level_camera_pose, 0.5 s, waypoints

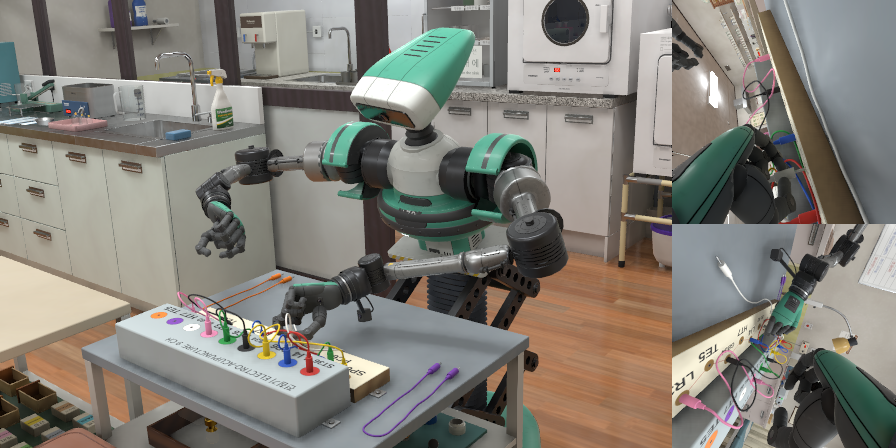R -284 511 1545, -40 43 -81, 90 1 -44, 12, tips 17 27 107, 18 66 107, 6 43 74, -10 40 66, -22 39 59. L -123 620 1363, -39 39 -84, 92 11 -37, 1, tips 16 -35 106, 19 -56 108, 6 -45 62, -10 -43 56, -22 -41 51. Base. Camera 676, -1 28 96, 100 5 0
R429628636460543419590501456012t500500500i500500500m500500500r500500500l500500500 L469655591461539416592511463001t500500500i500500500m500500500r500500500l500500500 B500500500

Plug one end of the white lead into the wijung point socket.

Ri500501500l501500499 L470655592462539416592511463000t501493497i501506496m500501501
